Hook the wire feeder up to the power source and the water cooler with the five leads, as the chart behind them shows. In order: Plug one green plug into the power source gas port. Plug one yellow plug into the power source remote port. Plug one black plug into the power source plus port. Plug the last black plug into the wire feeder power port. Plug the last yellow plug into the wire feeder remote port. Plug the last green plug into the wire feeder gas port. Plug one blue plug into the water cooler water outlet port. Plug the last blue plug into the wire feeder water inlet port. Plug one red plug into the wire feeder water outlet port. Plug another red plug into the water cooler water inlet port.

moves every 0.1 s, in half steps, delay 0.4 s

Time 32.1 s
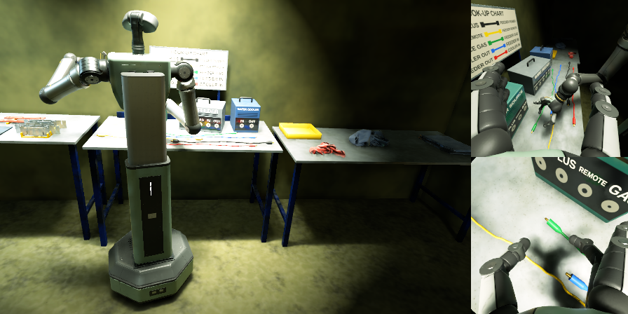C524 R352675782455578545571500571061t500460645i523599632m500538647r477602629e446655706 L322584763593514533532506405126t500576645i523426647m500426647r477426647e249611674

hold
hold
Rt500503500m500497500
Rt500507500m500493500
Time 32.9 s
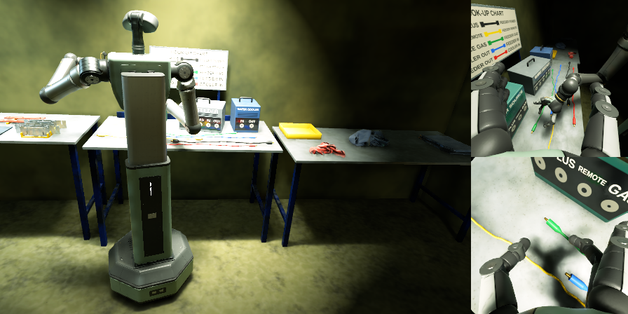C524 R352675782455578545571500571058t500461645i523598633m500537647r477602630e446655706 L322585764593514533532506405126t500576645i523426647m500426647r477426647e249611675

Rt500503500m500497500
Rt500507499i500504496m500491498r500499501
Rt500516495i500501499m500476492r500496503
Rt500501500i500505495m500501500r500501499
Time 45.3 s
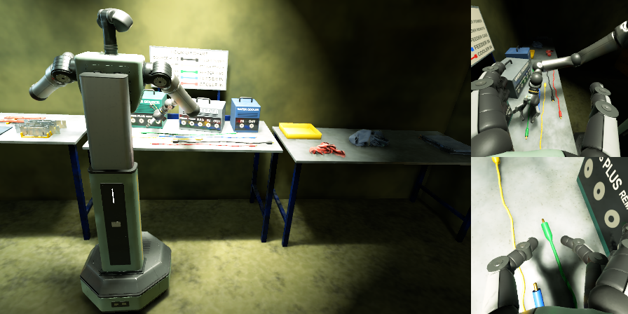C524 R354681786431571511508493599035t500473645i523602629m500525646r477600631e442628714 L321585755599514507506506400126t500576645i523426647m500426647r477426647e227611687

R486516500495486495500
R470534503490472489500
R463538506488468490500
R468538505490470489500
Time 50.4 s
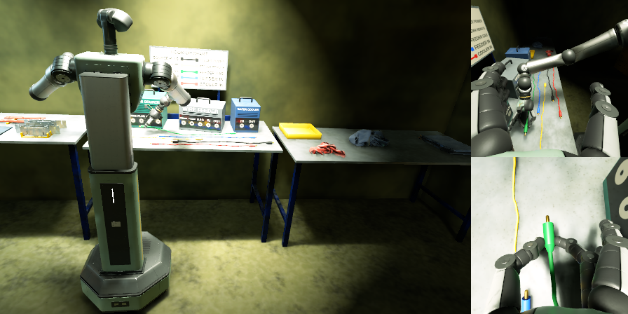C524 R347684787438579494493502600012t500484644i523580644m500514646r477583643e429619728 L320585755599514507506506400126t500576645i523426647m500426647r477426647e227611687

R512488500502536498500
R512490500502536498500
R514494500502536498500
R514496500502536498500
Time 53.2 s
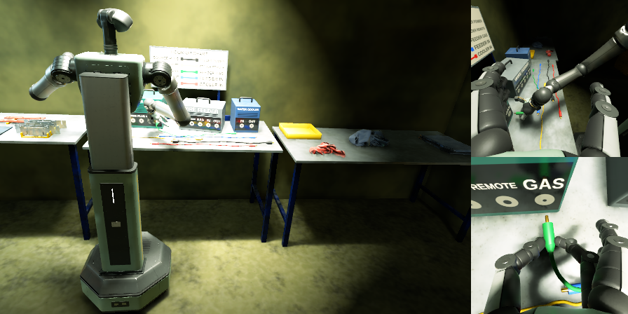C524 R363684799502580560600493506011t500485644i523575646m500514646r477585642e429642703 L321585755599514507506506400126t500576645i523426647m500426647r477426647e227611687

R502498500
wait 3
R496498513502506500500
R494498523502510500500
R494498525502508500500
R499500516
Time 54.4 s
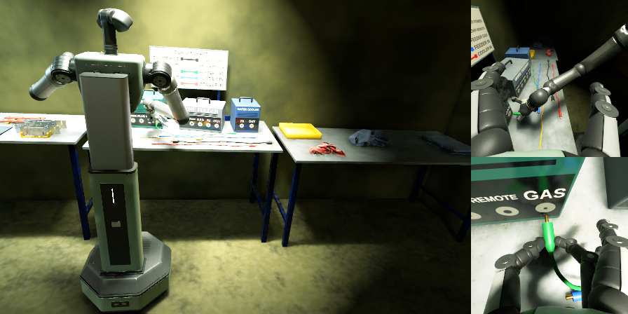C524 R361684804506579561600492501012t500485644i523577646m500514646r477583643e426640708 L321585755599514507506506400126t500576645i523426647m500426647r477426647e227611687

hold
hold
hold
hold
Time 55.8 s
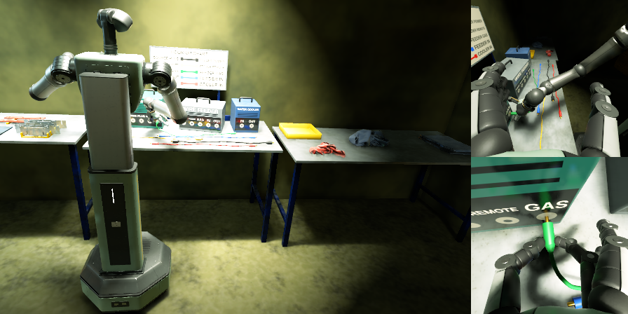C524 R361684807506580559600493500012t500485644i523577646m500514646r477583643e423640709 L321585755599514507506506400126t500576645i523426647m500426647r477426647e227611687

R500498522t500513495m500477489
R500498524t500516493m500473486
R501500518t500518492m500471484
Rt500519490m500469482
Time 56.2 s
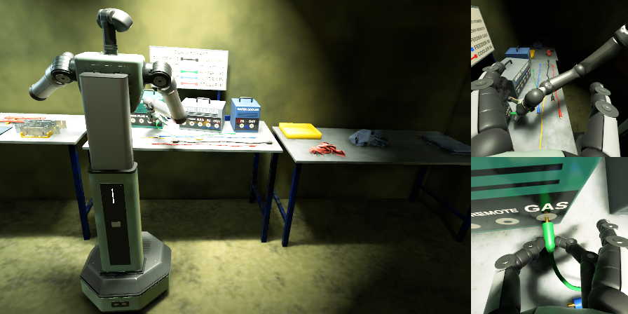C524 R361684808506580559600492500012t500485644i523577646m500514646r477588641e422640709 L321585755599514507506506400126t500576645i523426647m500426647r477426647e227611687

Rt500521489m500467480
Rt500522488m500465478
Rt500517492m500473485
R502502502t500506498m500490496
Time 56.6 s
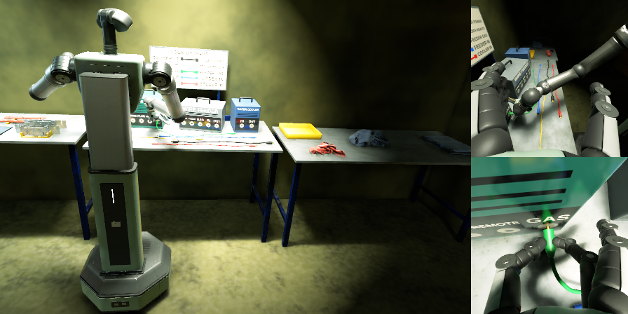C524 R361684811506580559600492500007t500487643i523577646m500512644r477588641e421639711 L321584754599514507506506400126t500576645i523426647m500426647r477426647e227611687

R502500498t500499500m500500501
Rt500499500
R502502498t500499500m500500499
R504504487506496501500t500499500m500500499
R506510475512492500500t500497500m500501499
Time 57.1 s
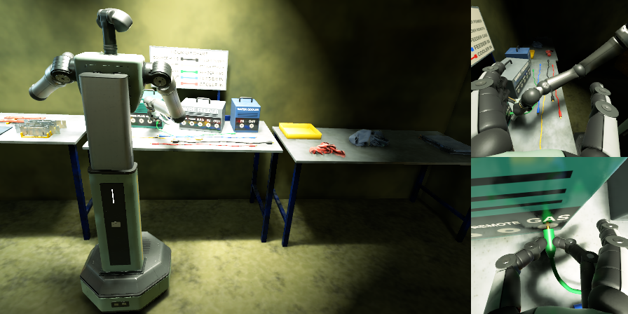C524 R361684811506580559600493500009t500487643i523577646m500513645r477588641e421639711 L321585755599514507506506400126t500576645i523426647m500426647r477426647e227611688

R507514468512490500500t500497500
R507512470512492502500
R505506481508494501500t500499500
Ri500503499r500502499
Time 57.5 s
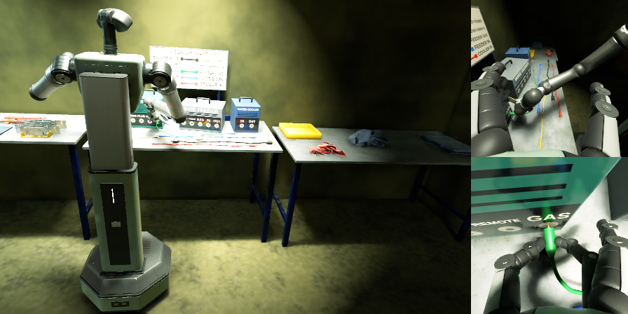C524 R361684809504578563600493503014t500484643i523577646m500516645r477588641e426639709 L320585755599514507506506400126t500576645i523426647m500426647r477426647e227611687

Rt500498501i500514492m500502501r500506495
Rt500497501i500514492m500503502r500509493
Rt500498501i500521485r500513489
R501500496t500502501m500498501
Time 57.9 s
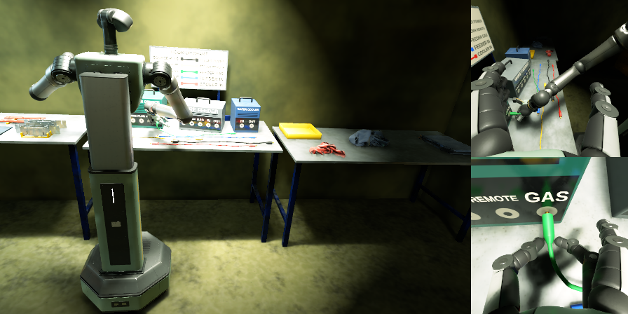C524 R362686805501574567600493507015t500483643i523577646m500516644r477588641e432638708 L321585755599514507506506400126t500576645i523426647m500426647r477426647e227611687

Rm500496501
Rt500504500
Rt500504500m500495500
Rt500504500m500494499
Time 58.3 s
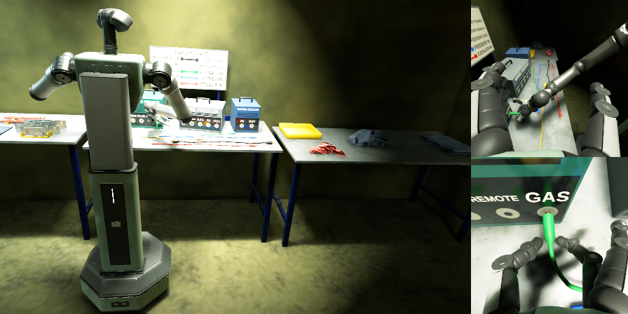C524 R362686805501574567600493507020t500481644i523595635m500518646r477598633e432638708 L321585755599514507506506400126t500576645i523426647m500426647r477426647e227611687

Rt500504501i500501500m500494500
Rt500504501m500499500
Rt500501500m500498499
R501498508t500510495i500497502m500483491r500499501
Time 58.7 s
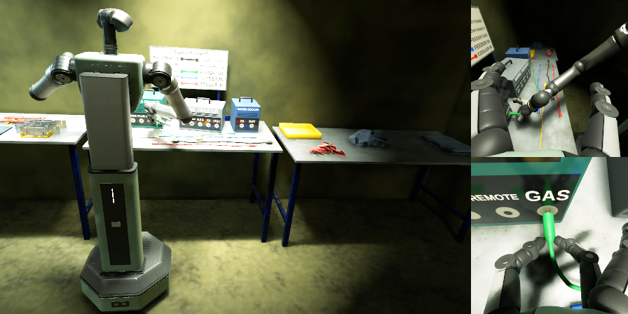C524 R362687805501574567600493507010t500485645i523602629m500513647r477602629e432638708 L321585755599514507506506400126t500576645i523426647m500426647r477426647e227611687

R501498516t500519489i500495504m500468481r500497503
R500494522t500525485i500494505m500460473r500495504
R498492527i500494505m500462475r500494505
R500492524i500494505r500494505
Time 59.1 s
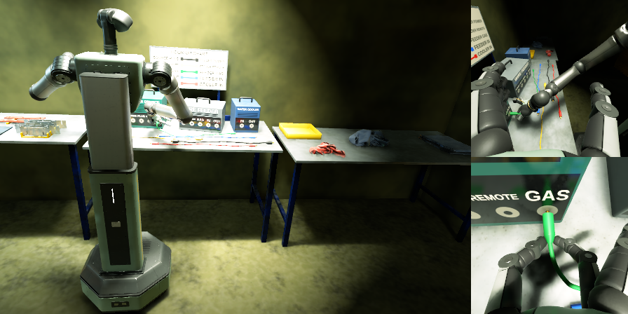C524 R362687805501574567599493507007t500487645i523602630m500512647r477602629e431638708 L321585755599514507506506400126t500576645i523426647m500426647r477426647e227611687

Ri500494505r500494505
Ri500493505m500469479r500493505
Ri500493504r500493504
Rt500493503i500511491m500504504r500510492
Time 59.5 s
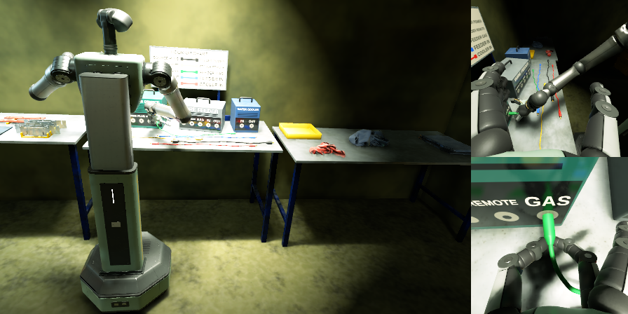C524 R362687807501575567599492507000t500492642i523596635m500505644r477597633e430638709 L321584754599514507506506400126t500576645i523426647m500426647r477426647e227611687

Rm500501503
R500486502
R501488492t500507497i500502498m500489494r500502499
R500492488t500519491i500497502m500473483r500494505
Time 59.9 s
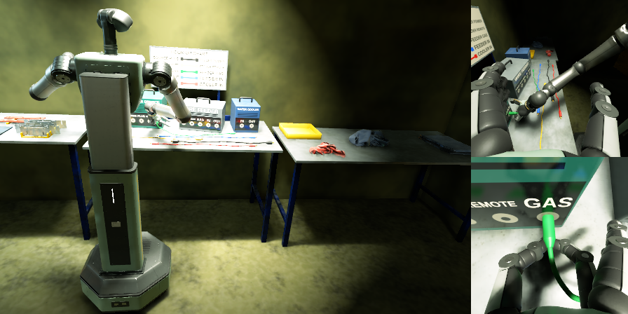C524 R362688808501575566599492507000t500492642i523590639m500504644r477591638e429638709 L321585755599514507506506400126t500576645i523426647m500426647r477426647e227611687

Rt500527485i500493505m500462471r500494505
Ri500494505m500466474r500494505
Ri500494505m500467475r500494505
Rt500497502i500506495m500508502r500506495
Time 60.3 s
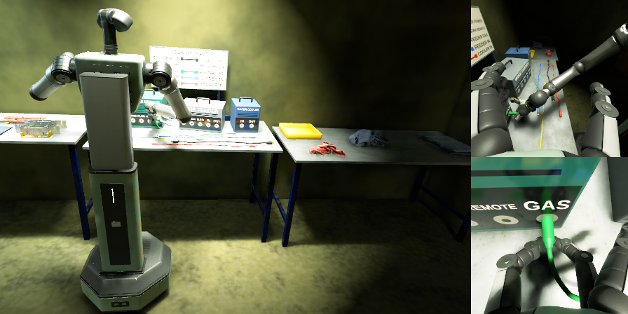C524 R362687808501574567599492507000t500489644i523600631m500504645r477600631e430638708 L321585755599514507506506400126t500576645i523426647m500426647r477426647e227611687

R500494498t500493502m500511502r500507494
R502498498t500490502m500514502
R502502500t500486501i500504497m500516501
Rt500483500m500517500r500504497
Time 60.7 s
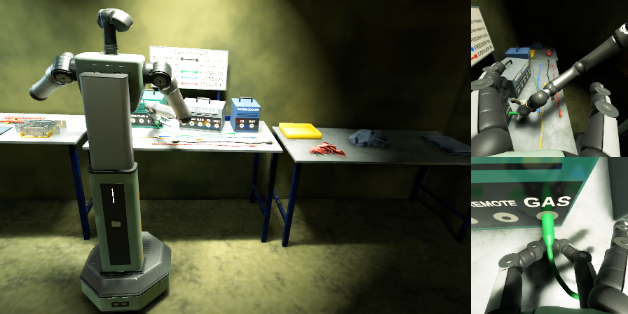C524 R362687807501574567599493507000t500491643i523595636m500503645r477595636e430638708 L321585755599514507506506400126t500576645i523426647m500426647r477426647e227611687

Rt500487500m500514500
Rt500492500m500507500r500502498
Rt500497500
R503496495m500499500
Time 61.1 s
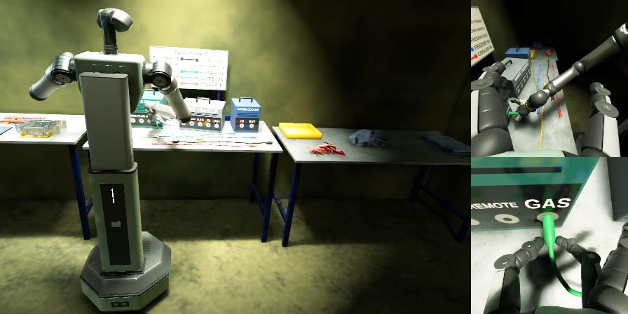C524 R361687807501574567600493507021t500480645i523603629m500519647r477600632e430638708 L321585755599514507506506400126t500576645i523426647m500426647r477426647e227611687

R502472486
R496448476500498500500
R478450467500486500500
R459464462500472502500
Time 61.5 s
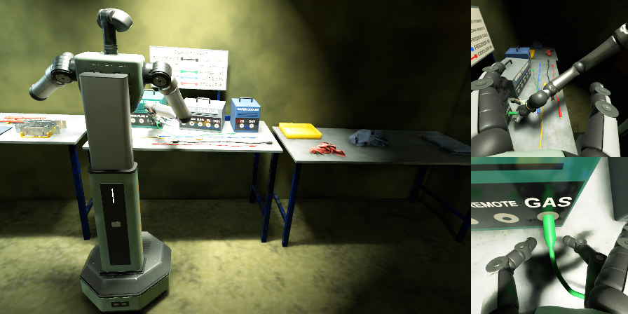C524 R362687807501574567600493507040t500470645i523603629m500528647r477602629e430638708 L321585755599514507506506400126t500576645i523426647m500426647r477426647e227611687

R449476462500466502500e492516479
R445484463500464500500e487514484
R447490464500464500500e485514484
R447496464498462502500e483514485
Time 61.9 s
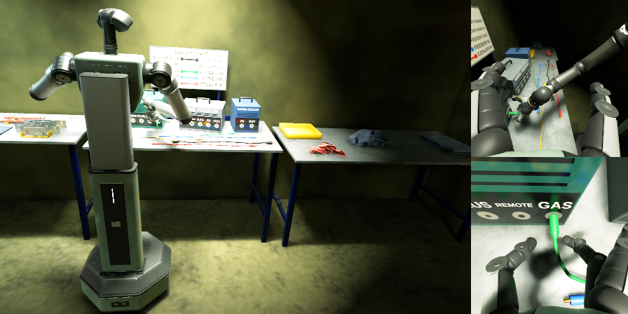C524 R357678801493574567598493517039t500471645i523603629m500528647r477602629e431640704 L321585755599514507506506400126t500576645i523426647m500426647r477426647e227611687

R447498464498462502500
R447500462500464502500
R447498464500464502500
R447498464500464502500
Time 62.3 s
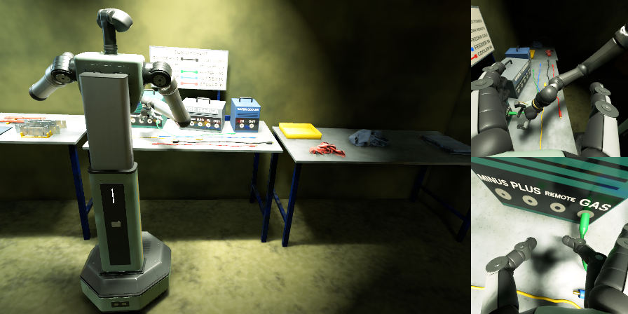C524 R344675793475574563590493543039t500470645i523603629m500528647r477602629e429643701 L321585755599514507506506400126t500576645i523426647m500426647r477426647e227611687

R447500462500464502500e481498509
R449500464498464502500e481496517
R447498464498462502500e477494520
R448498466500462502500
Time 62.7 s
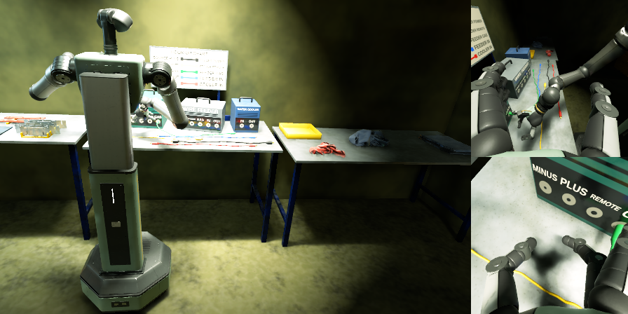C524 R332675785459573554575493566039t500470645i523603629m500528647r477602629e425645699 L321585755599514507506506400126t500576645i523426647m500426647r477426647e227611687

R448498466500464500500
R447496464500464500500
R447498464498464502500
R447498464498464502500
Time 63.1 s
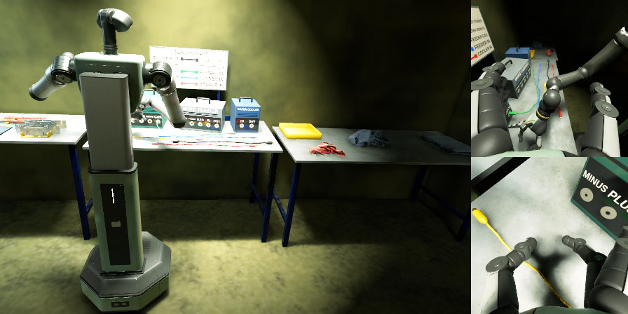C524 R320675777445573541554494584039t500470645i523603629m500528647r477602629e421644703 L321585755599514507506506400126t500576645i523426647m500426647r477426647e227611687

R448498466500464502500
R448498466500464502500
R447504464500464500500
R445510465500464500500
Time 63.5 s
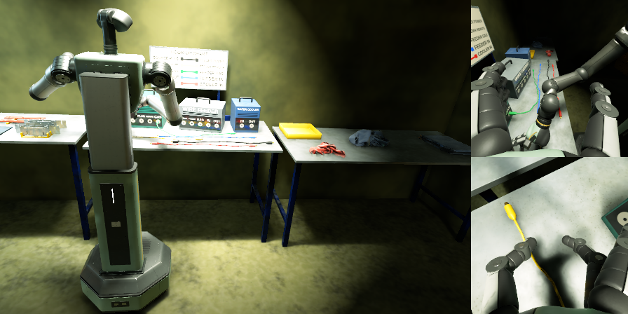C524 R309675770436573526532494594039t500470645i523603629m500528647r477602629e416643706 L321585755599514507506506400126t500576645i523426647m500426647r477426647e227611687

R445514465500464502500
R450516466500464502500
R470510477500478500500
R490502491500492500500
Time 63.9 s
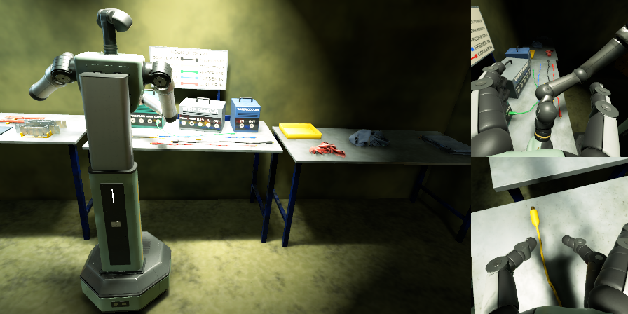C524 R296677762431572506502494600039t500470645i523603629m500528647r477602629e405638713 L321585755599514507506506400126t500576645i523426647m500426647r477426647e227611687

hold
hold
hold
hold
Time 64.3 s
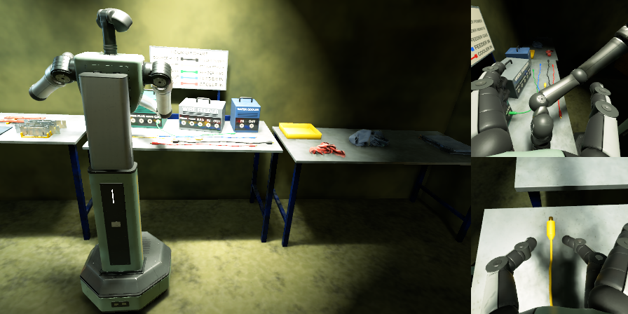C524 R288679757431572494485493599039t500470645i523603629m500528647r477602629e398635717 L320585755599514507507506400126t500576645i523426647m500426647r477426647e227611687

R478534500494506501500
R455566499490510500500
R463572498492508499500
R484558499
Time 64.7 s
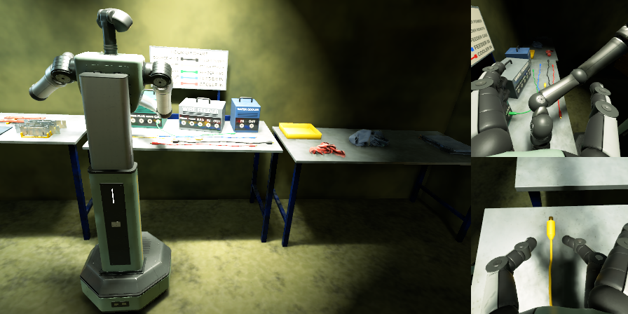C524 R288679757431572494485493599039t500470645i523603629m500528647r477602629e398635717 L321585755599514507506506400126t500576645i523426647m500426647r477426647e227611687

R500542498
R504526497
R504510497
hold
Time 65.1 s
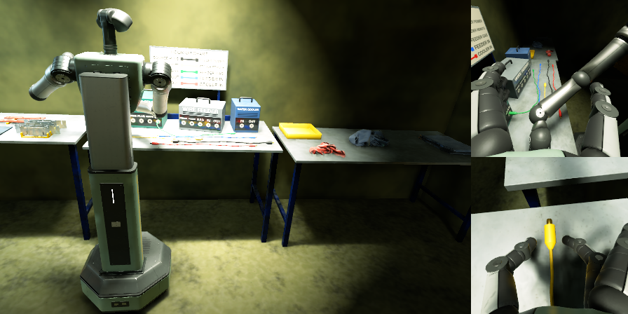C524 R281693757431572493490499599039t500470645i523603629m500528647r477602629e390635715 L320585755599514507507506400126t500576645i523426647m500426647r477426647e227611687

hold
hold
R502500498t500501500m500498500
R502498498t500505500m500495500
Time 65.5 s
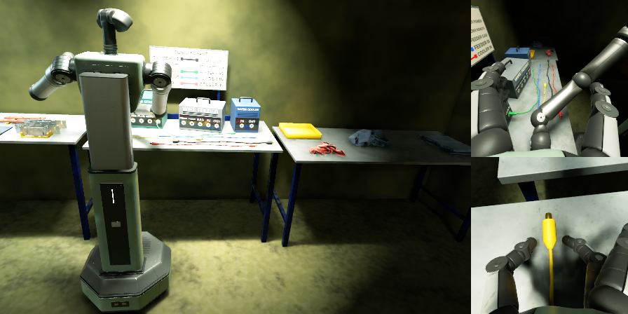C524 R281696757430571494490499599039t500471645i523603629m500528647r477603629e390635715 L321585755599514507506506400126t500576645i523426647m500426647r477426647e227611687

Rm500495500
Rm500495500
Rt500505500m500494500
R504498499t500505500m500495500
R504500499m500494500
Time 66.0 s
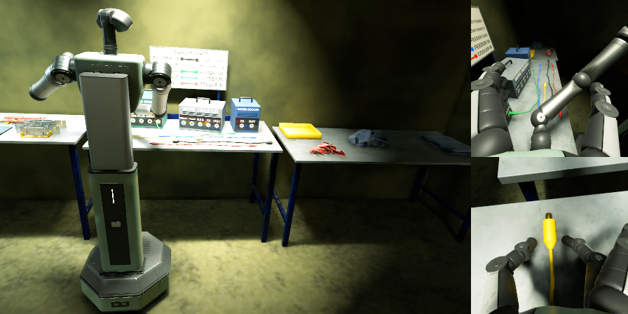C524 R281696757430572494490499599034t500473645i523603629m500525647r477603629e389635715 L321585755599514507506506400126t500576645i523426647m500426647r477426647e227611687

Rt500505500m500494500
R502502498t500505500m500494500
Rt500505500m500497500
Rt500505498i500499501m500491496r500499501
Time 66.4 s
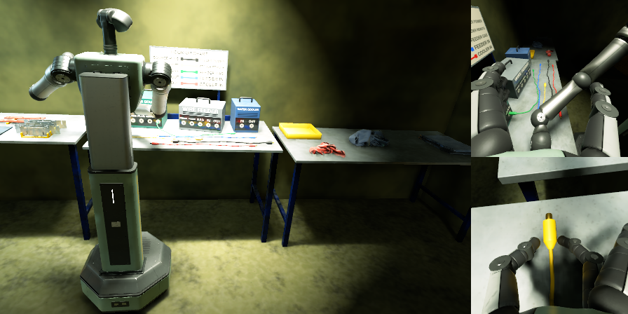C524 R281696757430572494490499599024t500477645i523603629m500519647r477603629e390635715 L321585755599514507506506400126t500576645i523426647m500426647r477426647e227611687

Rt500515493i500497503m500475487r500495504
Rt500525488i500494505m500463477r500494505
R502500500t500527486i500493506m500462476r500494505
R502492498i500494505r500494505
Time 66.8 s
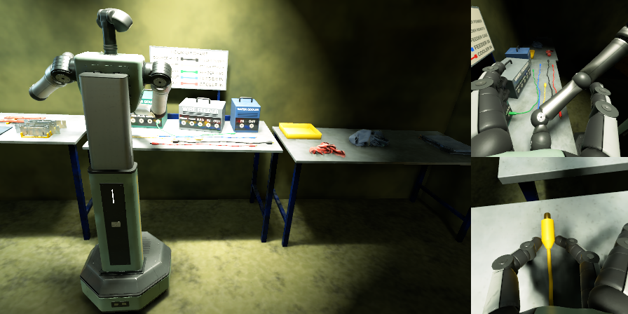C524 R281696757430571493490499599019t500480645i523603629m500516648r477603629e390635715 L321585755599514507506506400126t500576645i523426647m500426647r477426647e227611687

R502482498i500494505r500494505
R502466498t500526487i500493505r500494505e504490512
R502456498t500521491i500494504m500470483r500493505e506490513
R502468500t500515495i500495503m500478490r500493505
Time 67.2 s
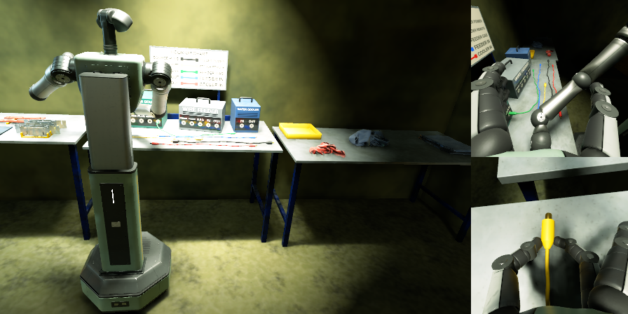C524 R281696757431572494490499599014t500481644i523597634m500513646r477600632e390635715 L321585755599514507506506400126t500576645i523426647m500426647r477426647e227611687

Rt500511496i500495503m500483493r500493504
R502496498t500512496i500495503r500494504
Rr500495503
Rr500495502
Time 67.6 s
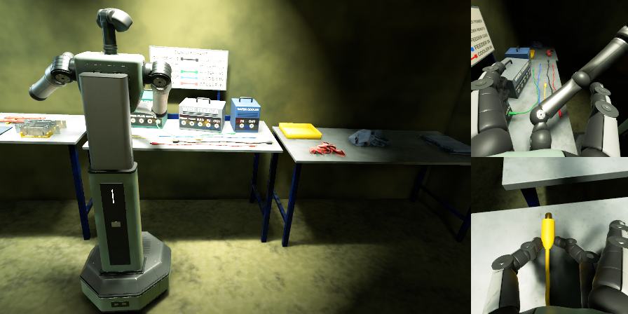C524 R281690757431572494490499599014t500481644i523589640m500513646r477592638e391634716 L321585755599514507506506400126t500576645i523426647m500426647r477426647e227611687

R528498499r500498501
R567496503r500498501
R596498506t500514494m500480491r500497501
R600498506r500498501
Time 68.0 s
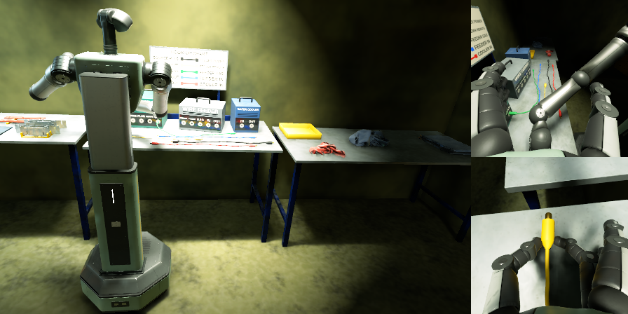C524 R281689757431572494490499599015t500480644i523584643m500513646r477585642e391634716 L320585755599514507506506400126t500576645i523426647m500426647r477426647e227611687

R600498506t500517493m500477488r500498501
R598498506t500515494i500499500m500479490r500497501
R596498504t500514495m500480491r500498501
R598498506t500512496i500499500m500483493r500498501
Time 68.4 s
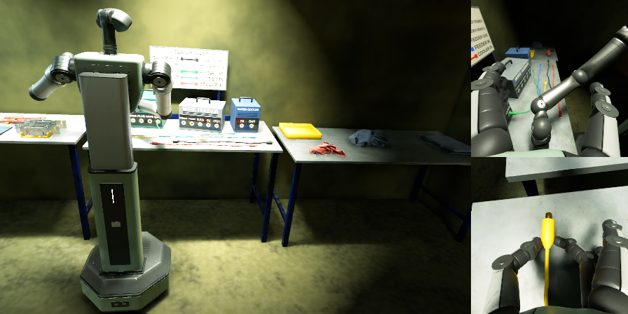C524 R296689758431572494490499600015t500480644i523584643m500513646r477581644e405638714 L321585755599514507506506400126t500576645i523426647m500426647r477426647e227611687

R599494508t500514495i500497501m500481491r500499500
R597490510t500512496i500496502m500483493
R579482511500508500500
R551472512504522497500i500497501
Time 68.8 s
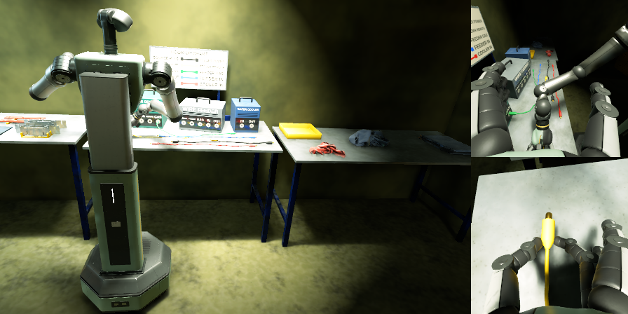C524 R317689760431572494490499600015t500481644i523583643m500513646r477579645e421639711 L320585755599514507506506400126t500576645i523426647m500426647r477426647e227611687

R526462512505532495500
R512456514505536495500
R510456521505538495500
R510462523505536495500
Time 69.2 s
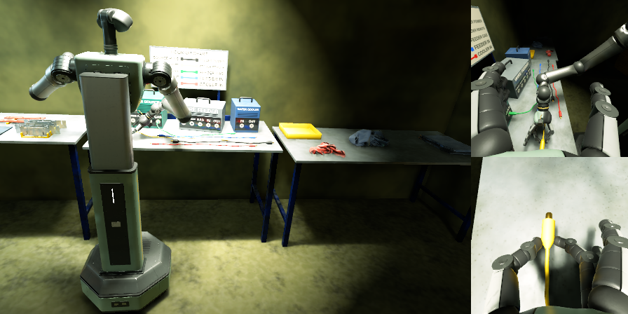C524 R334687762430572496493499600015t500480644i523579645m500513646r477577645e431638708 L321585755599514507506506400126t500576645i523426647m500426647r477426647e227611687

R512470522507536495500
R511482518507536495500e502506488
R509490519505536495500t500514494m500480491
R509494519505536495500t500513495m500482492
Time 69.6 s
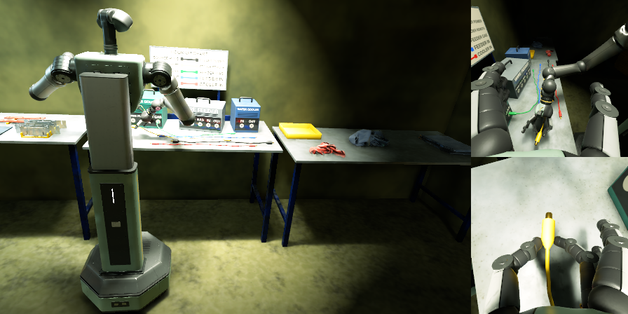C524 R338678767436574519522494597015t500480644i523577645m500513646r477577645e437640702 L321585755599514507506506400126t500576645i523426647m500426647r477426647e227611687

R509496519507536495500
R510498521507536495500
R510500523507536495500t500514495m500480491
R510500523507538493500t500516493m500476488
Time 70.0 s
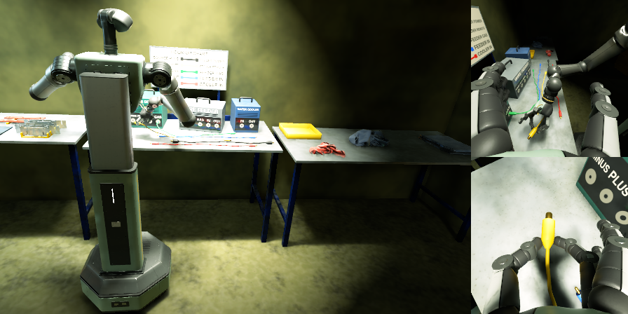C524 R341675773446575538547489588015t500481644i523577645m500513646r477577645e437642698 L321585755599514507506506400126t500576645i523426647m500426647r477426647e227611687

R512502522507538493500t500519492m500473486
R512502522507536495500t500522490m500469483e510480533
R512506524507536495500t500524489m500466480
R513508526507536495500t500522490m500468482
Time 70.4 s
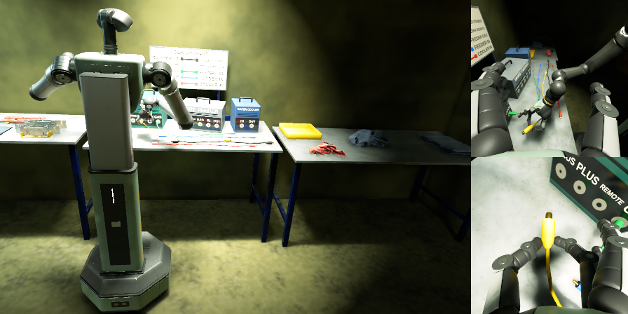C524 R343674778460575552566484573015t500481644i523577645m500513646r477577645e435644696 L321585755599514507506506400126t500576645i523426647m500426647r477426647e227611687

R511510527507536495500t500518492i500499501m500473486r500499501
R509510527507538495500t500512495i500498501m500482492r500498501
R505518532507534495500t500513495i500499500m500481491r500499500
R503530542506530497500t500516494m500477489
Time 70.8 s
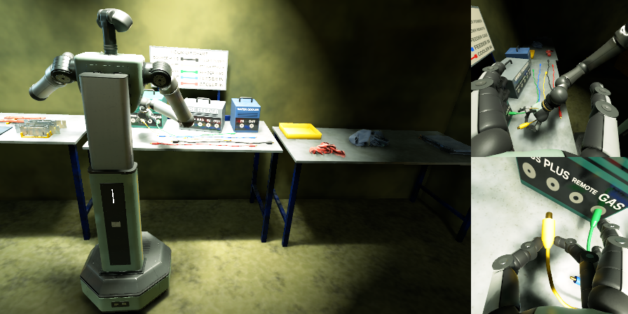C524 R345676784482574565584478549014t500481644i523577645m500513646r477577645e435639704 L321585755599514507507506400126t500576645i523426647m500426647r477426647e227611687

R502528546504522497500t500512496m500482493
R499520545504514497500t500515494i500501500m500478490r500501500
R499510531502506500500t500518492m500475487
R500504512t500520491i500501500m500471484r500501500
